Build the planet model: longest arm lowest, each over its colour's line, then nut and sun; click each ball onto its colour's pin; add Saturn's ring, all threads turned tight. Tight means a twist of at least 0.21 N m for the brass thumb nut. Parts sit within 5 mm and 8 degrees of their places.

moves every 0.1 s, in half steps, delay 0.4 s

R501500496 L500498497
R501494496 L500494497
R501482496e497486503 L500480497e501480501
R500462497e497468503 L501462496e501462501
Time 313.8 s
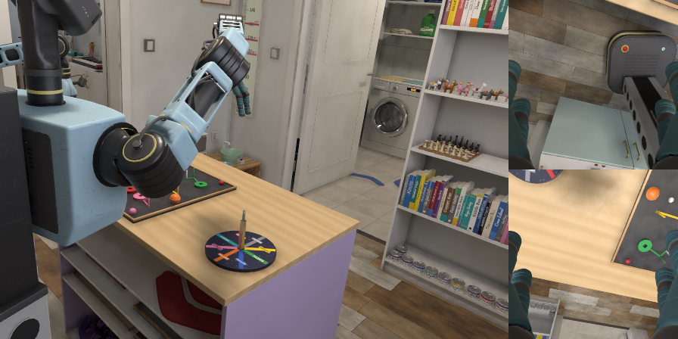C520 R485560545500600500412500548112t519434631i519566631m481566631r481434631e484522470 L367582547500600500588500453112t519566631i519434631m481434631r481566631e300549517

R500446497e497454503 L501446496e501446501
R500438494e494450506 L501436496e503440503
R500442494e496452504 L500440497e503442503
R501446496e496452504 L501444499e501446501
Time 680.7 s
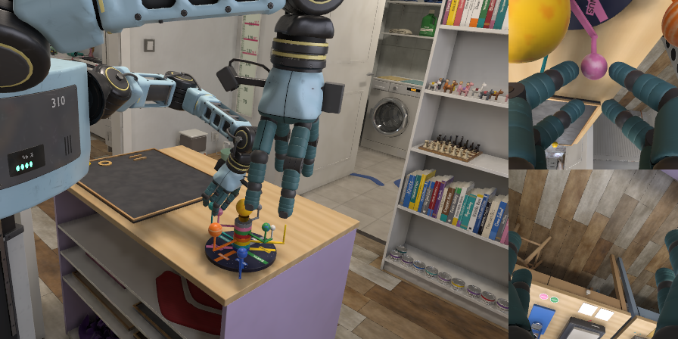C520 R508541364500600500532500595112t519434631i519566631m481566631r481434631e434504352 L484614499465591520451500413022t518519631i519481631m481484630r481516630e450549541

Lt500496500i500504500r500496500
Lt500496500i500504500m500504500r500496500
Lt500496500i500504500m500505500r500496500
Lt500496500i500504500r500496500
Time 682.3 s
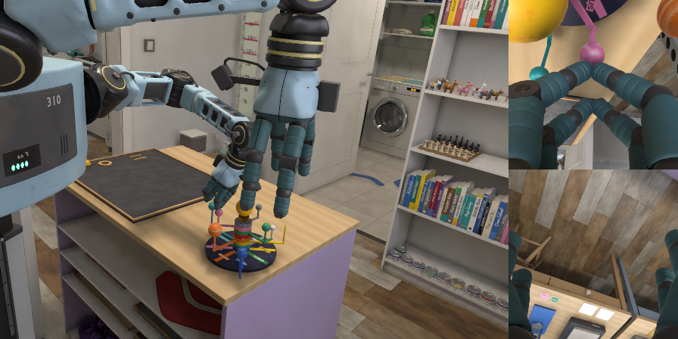C520 R507541363500600500532500595112t519434631i519566631m481566631r481434631e435504352 L483613499467592520451501413000t517505630i519491630m481494632r481506631e450549541

L499494504t501496499
L500492503t501500500i500505498m500504497r500496497
Lt501508501i500495500m500494499r500506499
L494494500t501513501i500487501m500487500r500513500
Lt501512500i500487501m500487500r500513500
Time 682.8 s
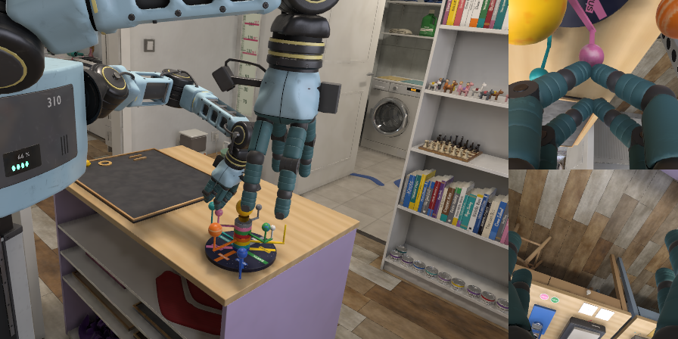C520 R508541363500600500532500595112t519434631i519566631m481566631r481434631e435504352 L483613499466592520450500413000t517506630i519492630m481494632r481506631e449549541

hold
Lt500503500
hold
L499502499
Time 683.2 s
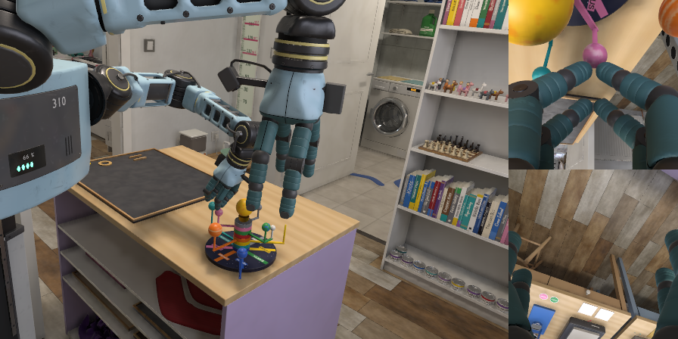C520 R508541364500600500532500595112t519434631i519566631m481566631r481434631e434504352 L484613499465592520450500413012t518515631i519486631m481487631r481513631e449548541

L499512499
L497522497
L496524499
L496520499
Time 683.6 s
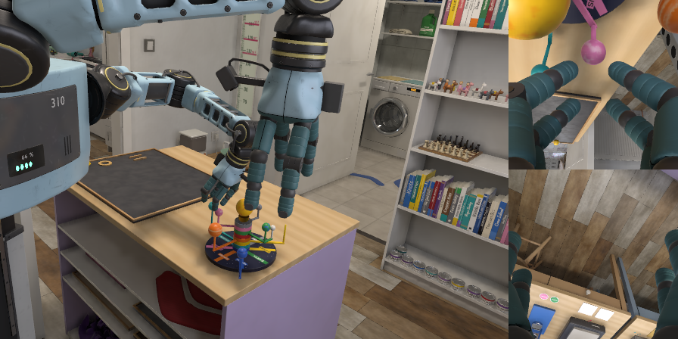C520 R508541364500600500532500595112t519434631i519566631m481566631r481434631e434504352 L483613499465591520450500413024t518520631i519480631m481480631r481520631e449548541

L497512500
hold
L499500499
Lt500495500i500505500m500505500r500495500
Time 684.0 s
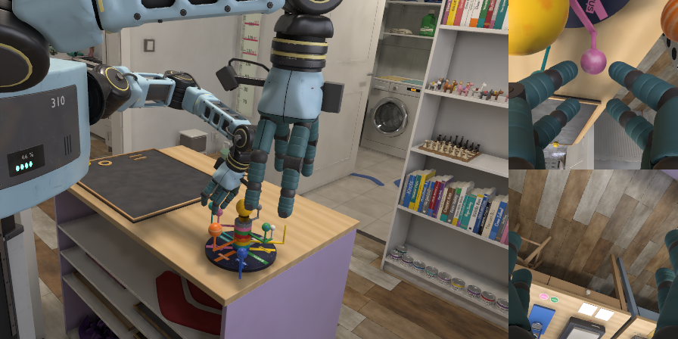C520 R508541364500600500532500595112t519434631i519566631m481566631r481434631e434504352 L483616499465591520450500413024t518520631i519480631m481480631r481520631e450550541

hold
Lt500495500i500505500m500505500r500495500
Lt500499500i500501500m500501500r500499500
Lt500496498i500507498m500505498r500496498
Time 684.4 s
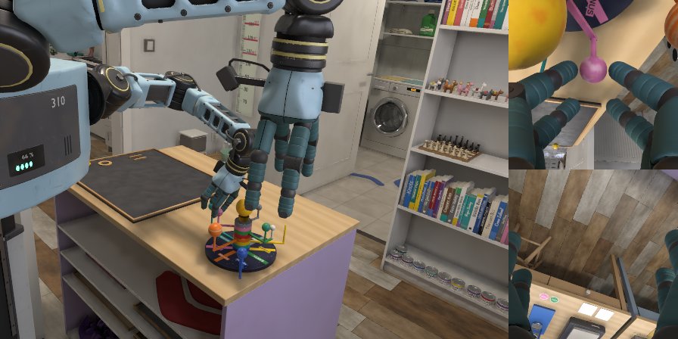C520 R508541364500600500532500595112t519434631i519566631m481566631r481434631e434504352 L483617499465591520450500413022t518519631i519480631m481481631r481519631e450550541

Lt500492496i500512495m500509496r500491496
Lt500490496i500514494m500512495r500489495
L497496500t500491497
L499494499i500513495r500495498
L499494499m500503499
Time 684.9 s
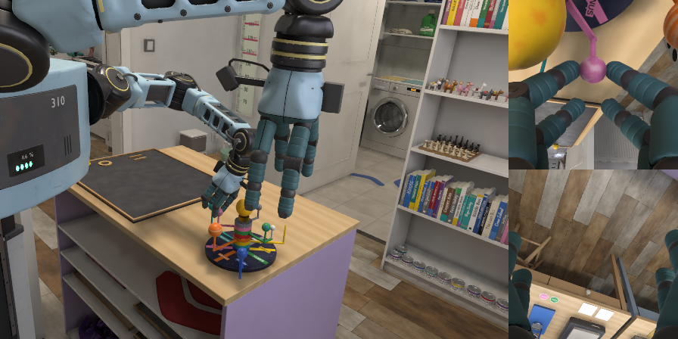C520 R508541364500600500532500595112t519434631i519566631m481566631r481434631e434504352 L483617499465591520450500413018t518517631i519483631m481487630r481514630e450550541

hold
hold
Lt500495499i500507498m500502500r500498500
Lt500500499i500501500m500500499r500501500
Lt500502500i500498500m500498500r500502500
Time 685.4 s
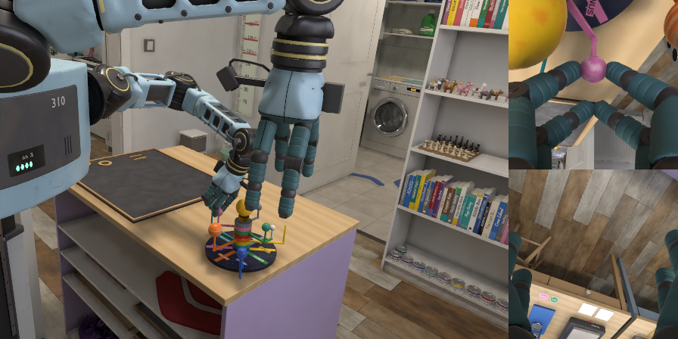C520 R508541364500600500532500595112t519434631i519566631m481566631r481434631e434504352 L483617499465591520450500413016t518516631i519484631m481494628r481507627e450550541

Lt500504500i500496500m500496500r500504500
Lt500505500i500494499m500491501r500508501
Li500496500m500489502r500510502
L497498500t500502500i500498500m500490503r500509503
Lm500493502r500507502
L496480499m500495501
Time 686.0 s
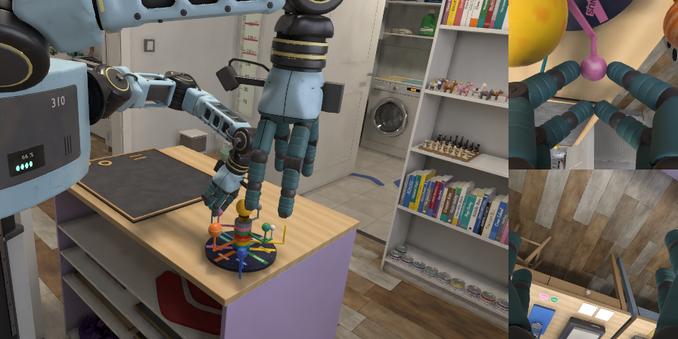C520 R508541364500600500532500595112t519434631i519566631m481566631r481434631e434504352 L484617499465591520450500413022t518519631i519481631m481491628r481510628e450550541

L496448499r500503501
L497438497
L496458499
L497482500
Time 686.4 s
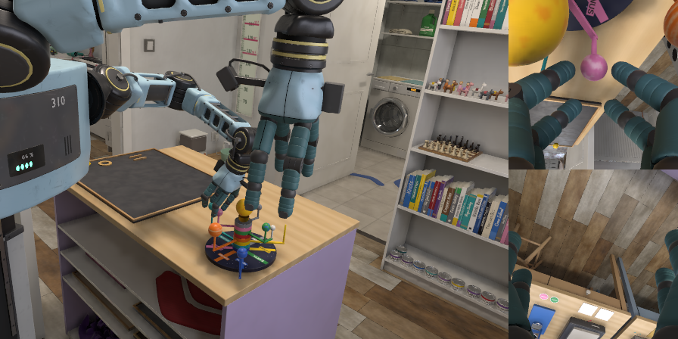C520 R508541364500600500532500595112t519434631i519566631m481566631r481434631e434504352 L483617499465591520450500413028t518522631i519478631m481481630r481519630e450549541

hold
hold
hold
B498501500
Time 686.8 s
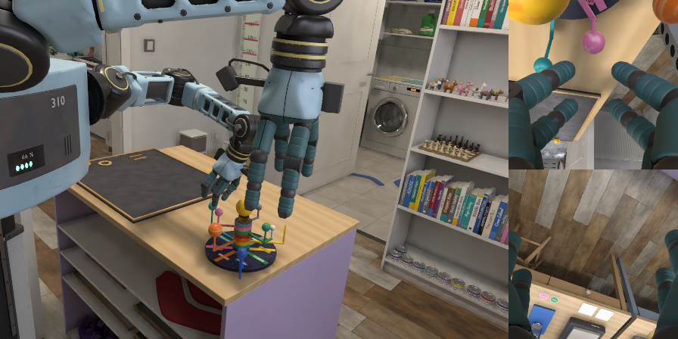C520 R508541363500600500532500595112t519434631i519566631m481566631r481434631e434504352 L483608499465592520450500413028t518522631i519478631m481478631r481521631e449547542

B491504500
B481509500
B471514500
B462519500
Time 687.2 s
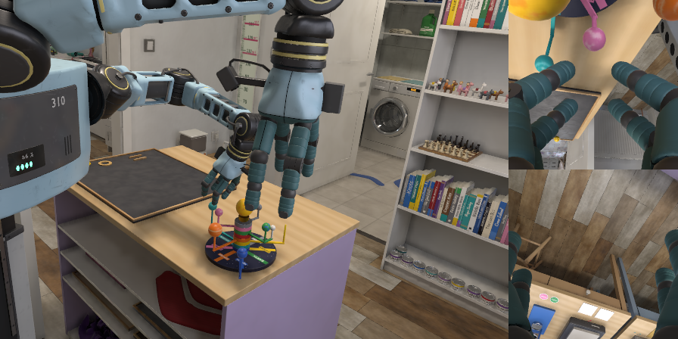C520 R508541364500600500532500595112t519434631i519566631m481566631r481434631e434504352 L483608499465591520450500413028t518522631i519478631m481478631r481522631e449547542

B454522500
B448525500
B444527500
B442528500
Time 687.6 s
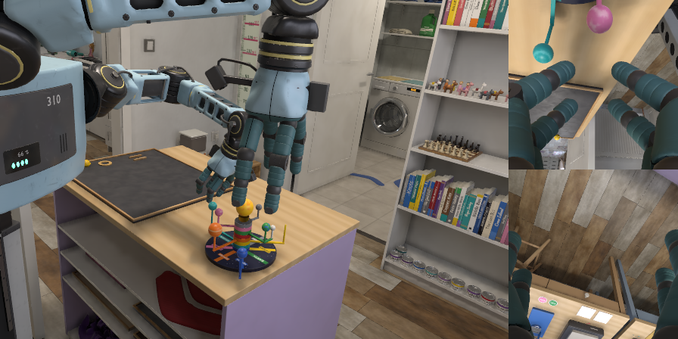C520 R501541370500600500532500595112t519434631i519566631m481566631r481434631e424503361 L476608506465591521450500413028t518522631i519478631m481478631r481522631e439547551

B441528500
B442528500
B444527500
B449525500
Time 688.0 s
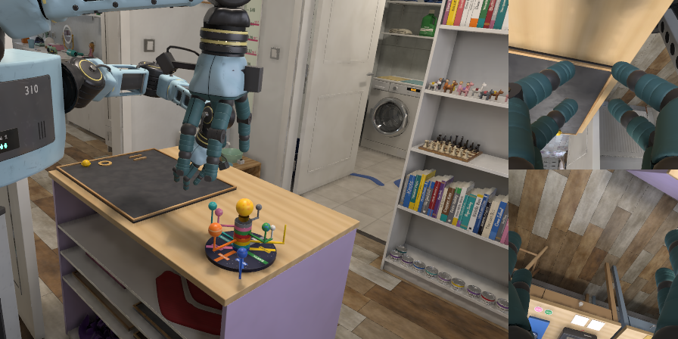C520 R482541389500600500532500595112t519434631i519566631m481566631r481434631e405504380 L457608524465591520450500413028t518522631i519478631m481478631r481522631e420547570

B455522500
B462518500
B470514500
B480509500
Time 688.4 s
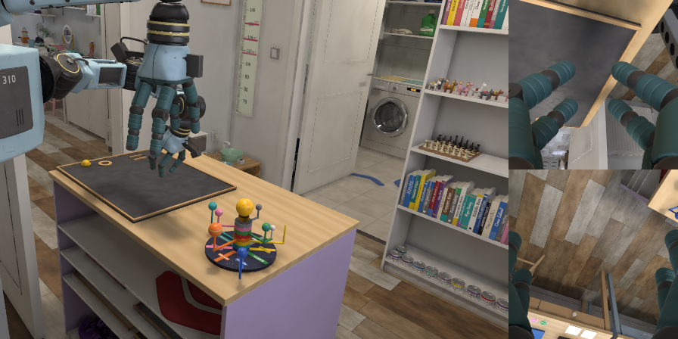C520 R462541409500600500532500595112t519434631i519566631m481566631r481434631e386504399 L437608544465591520450500413028t518522631i519478631m481478631r481522631e401547588

B490505500
hold
hold
hold
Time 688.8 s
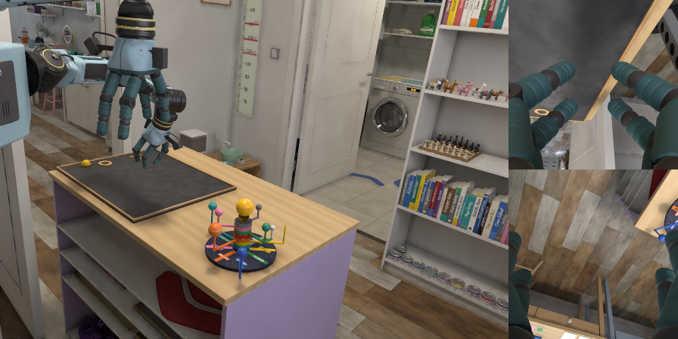C520 R449541421500600500532500595112t519434631i519566631m481566631r481434631e375504409 L425608556465592520450500413028t518522631i519478631m481478631r481522631e390548599

hold
hold
L494498500
hold
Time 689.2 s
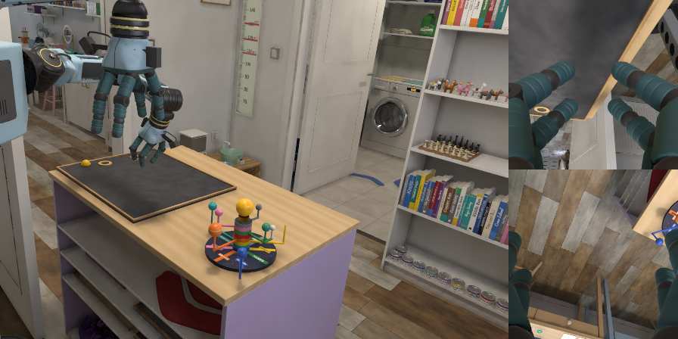C520 R450542421499600500532500595112t519434631i519566631m481566631r481434631e375504410 L425608556465591520450500413028t518522631i519478631m481478631r481522631e390548599

hold
hold
hold
hold
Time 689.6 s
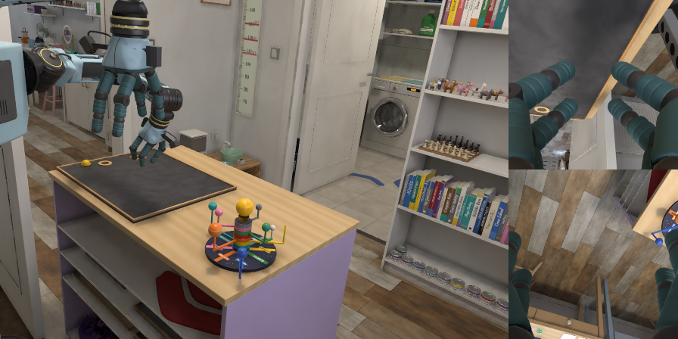C520 R448541422500600500532500595112t519434631i519566631m481566631r481434631e375504410 L424608557465591520450500413028t518522631i519478631m481478631r481522631e390547600

L459510536t500507500i500493500m500492500r500508500
L423524573t500509500i500491500m500491500r500510500
L396532600
L389532604
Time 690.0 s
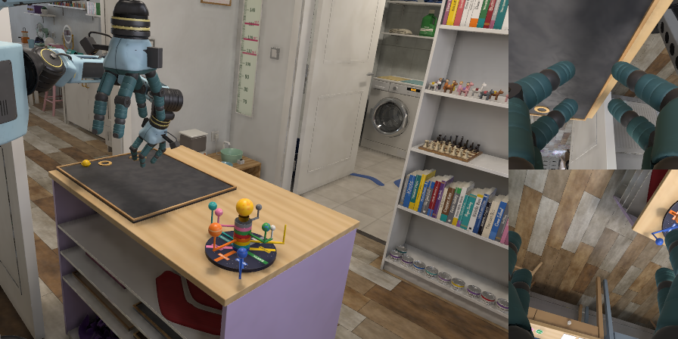C520 R449541421500600500532500595112t519434631i519566631m481566631r481434631e375504410 L424608557465591520450500413028t518522631i519478631m481478631r481522631e390547600

L391532603e405400500
L394532603
L396532603
L394532603
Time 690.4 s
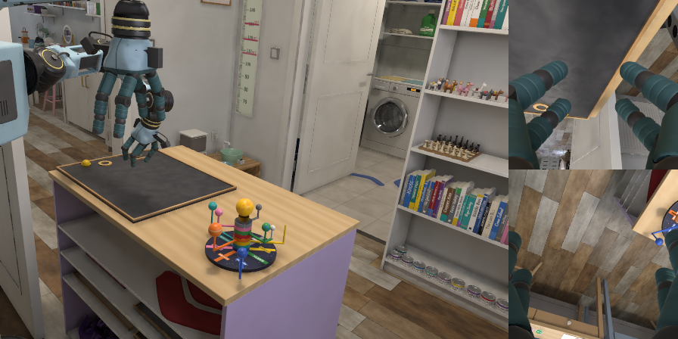C520 R449541422500600500532500595112t519434631i519566631m481566631r481434631e375504410 L409614572465592520450500413045t518531631i519470631m481470631r481531631e374529604

L394532603
L392532604e457462481
L392532604e466476486
L394532603e473486490
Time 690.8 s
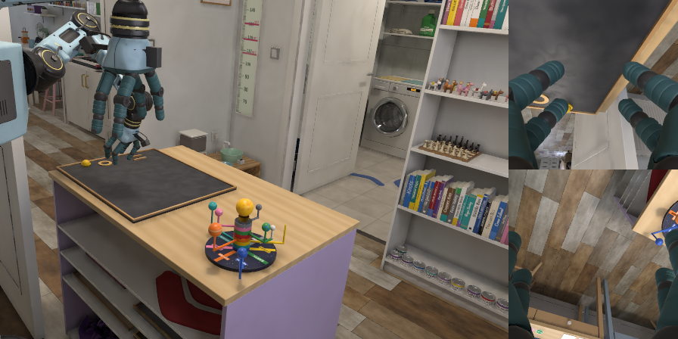C520 R449541421500600500532500595112t519434631i519566631m481566631r481434631e375504410 L392619589465592520450500413046t518531631i519469631m481469631r481531631e360515601

L394532603e482496496
L394532603e487506502
L394534603e492518509
L399532597e493526513
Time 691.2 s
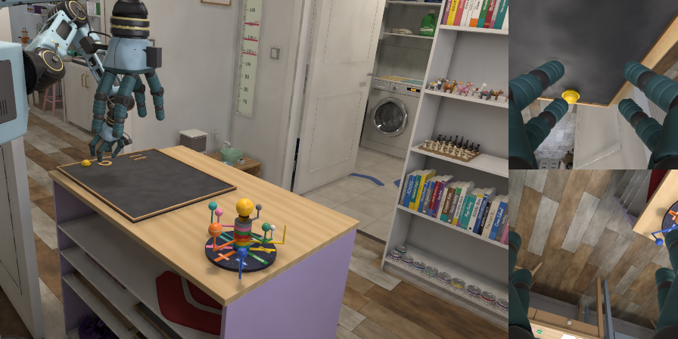C520 R449541421500600500532500595112t519434631i519566631m481566631r481434631e375504410 L373626608465592520450500413046t518531631i519469631m481469631r481531631e353509598

L431520567
L468508533
hold
hold
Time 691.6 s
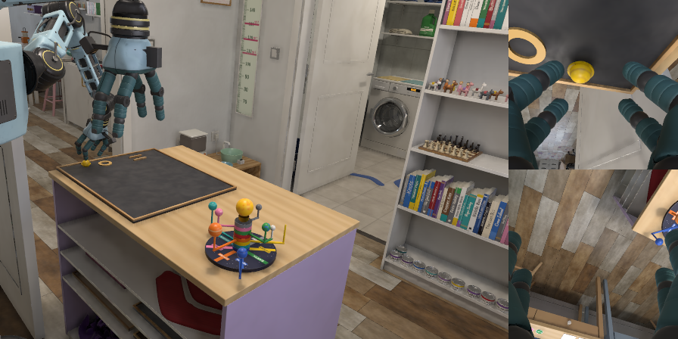C520 R449541421500600500532500595112t519434631i519566631m481566631r481434631e375504410 L354632627465592520450500413046t518531631i519469631m481469631r481531631e350511599

hold
hold
L497500500
L497504500
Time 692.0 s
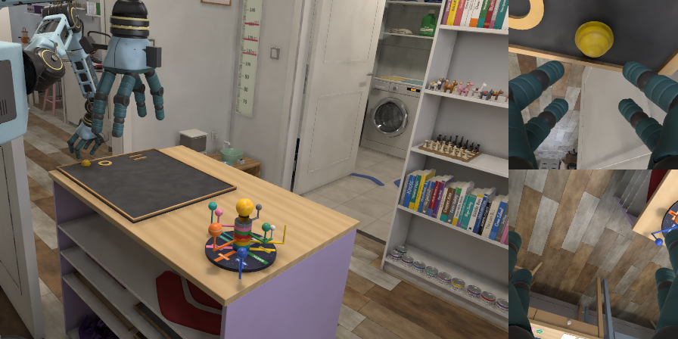C520 R449541421500600500532500595112t519434631i519566631m481566631r481434631e375504410 L348634634465592520450500413046t518531631i519469631m481469631r481531631e350512600

L499524499
L500546497
L501548496
L500534497
